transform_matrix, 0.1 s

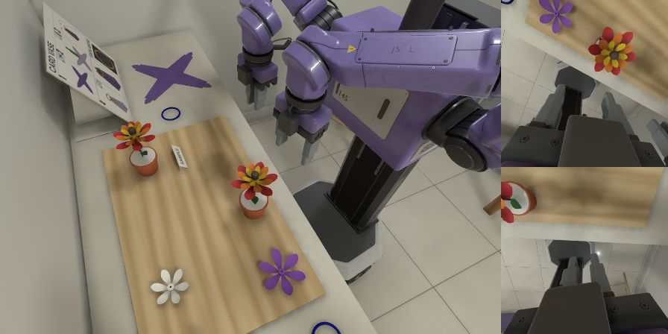R 347 -156 979, 1 0 -100, 12 -99 0, 20. L 383 54 1026, 0 0 -100, 22 -98 0, 60. Camera 677 352 1498, -32 -51 -80, -86 51 2
right matrix: 0.993 0.121 0.006 0.347 0.121 -0.993 0.000 -0.156 0.006 0.000 -1.000 0.979; gripper: 0.020
left matrix: 0.977 0.215 -0.005 0.383 0.215 -0.977 -0.002 0.054 -0.005 0.001 -1.000 1.026; gripper: 0.060

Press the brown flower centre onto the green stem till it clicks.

done
